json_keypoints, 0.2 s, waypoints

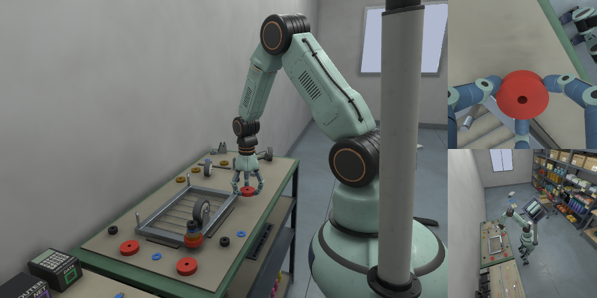R 355 -221 70, 0 0 -100, -39 92 0, 52, tips 0 -34 146, 30 17 146, -30 17 146. Base. Camera 15 738 607, 38 -86 -34, -92 -39 -4
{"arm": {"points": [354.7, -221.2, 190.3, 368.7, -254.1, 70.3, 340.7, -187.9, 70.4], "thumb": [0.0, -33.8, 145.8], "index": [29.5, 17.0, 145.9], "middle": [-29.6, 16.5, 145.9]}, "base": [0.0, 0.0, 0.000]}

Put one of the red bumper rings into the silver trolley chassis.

{"arm": {"points": [376.8, -227.3, 237.1, 387.5, -253.1, 117.0, 365.5, -200.7, 117.3], "thumb": [0.0, -22.8, 142.5], "index": [14.5, 8.3, 140.5], "middle": [-14.2, 8.2, 140.5]}, "base": [-0.2, 0.0, 0.000]}
